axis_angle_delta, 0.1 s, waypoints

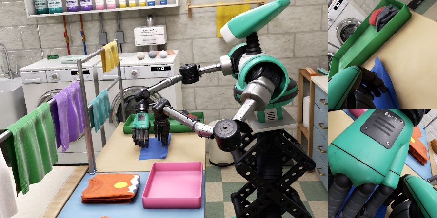R 550 89 27, 0 0 -100, 4 100 0, 36, tips 15 21 125, 21 72 126, 4 72 126, -12 73 121, -28 75 109. L 466 92 30, 13 -1 -99, 5 100 0, 36, tips 15 -21 125, 21 -72 125, 4 -73 126, -12 -73 122, -28 -75 109. Base. Camera 359 1715 675, 6 -96 -29, -100 -4 -8

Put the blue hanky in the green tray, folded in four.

right position: -0.1 0.0 -0.2; rotation: 0.77 0.09 -0.63 0.7; gripper: 3.6; thumb: 0.0 0.0 0.0; index: 0.0 0.0 0.0; middle: 0.0 0.0 0.0; ring: 0.0 0.0 0.0; little: 0.0 0.0 0.0
left position: 0.2 0.0 -0.4; rotation: -0.10 0.99 -0.02 0.2; gripper: 3.6; thumb: 0.0 0.0 0.0; index: 0.0 0.0 0.0; middle: 0.0 0.0 0.0; ring: 0.0 0.0 0.0; little: 0.0 0.0 0.0
base: 0.0 0.0 0.0
